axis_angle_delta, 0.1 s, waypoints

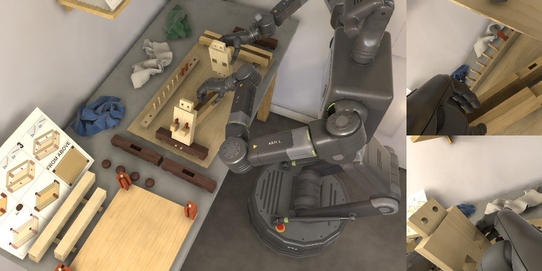R 465 -163 197, 24 88 -41, 97 -25 2, 74, tips 16 1 125, 20 91 126, 4 91 125, -13 91 122, -27 90 109. L 482 -10 112, 27 26 -93, -93 31 -19, 25, tips 15 -27 124, 21 -67 126, 4 -66 125, -13 -67 122, -27 -69 109. Base. Camera 245 868 1223, 16 -53 -83, -97 -25 -3

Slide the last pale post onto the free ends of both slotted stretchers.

right position: 0.0 0.0 0.0; rotation: -0.79 0.28 -0.55 0.5; gripper: 6.0; thumb: 0.1 2.8 -0.1; index: 0.1 -1.4 0.0; middle: 0.0 -0.8 -0.1; ring: 0.0 -0.4 0.0
left position: 0.1 0.4 -1.6; rotation: -0.13 -0.13 -0.98 1.0; gripper: 2.5; thumb: 0.0 0.0 0.0; middle: 0.0 0.0 0.0; ring: 0.0 0.0 0.0; little: 0.0 0.0 0.0
base: 0.0 0.0 0.0
